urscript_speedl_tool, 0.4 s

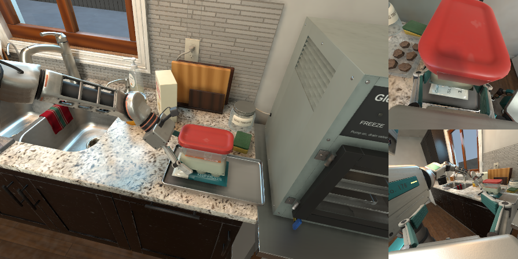R 108 305 -174, -65 7 76, 76 -1 65, 144. L 26 542 478, 73 67 -14, -19 0 -98, 103. Camera 601, 4 65 76, 100 -7 0

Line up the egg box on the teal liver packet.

speedl(in_tool([0.000, 0.000, 0.000, 0.00, 0.00, 0.00]), a=5) # right
rq_move(0) # right
speedl(in_tool([0.001, 0.000, 0.001, 0.00, 0.00, 0.00]), a=5) # left
rq_move(35) # left
